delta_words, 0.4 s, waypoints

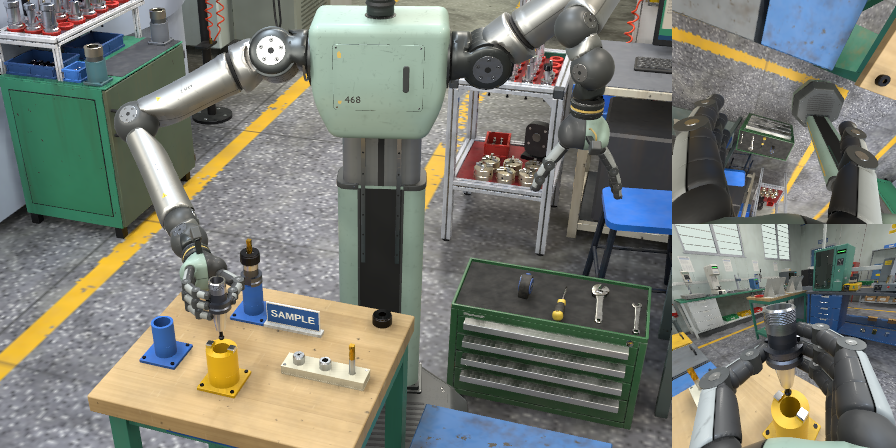R -233 899 1317, 36 1 -93, -93 -1 -36, 28, tips 0 -24 143, 23 20 146, 0 22 145, -23 18 147. L 450 753 1481, 0 100 0, -100 0 9, 126, tips 0 76 145, 23 -74 147, 0 -74 147, -23 -74 147. Base. Camera 1087, -1 49 87, 100 2 0

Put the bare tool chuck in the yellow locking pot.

R left 1 down 41 away 2 tipaway 0 close 15t500526490i500477490m500487495r500476490 L right 0 B500500500
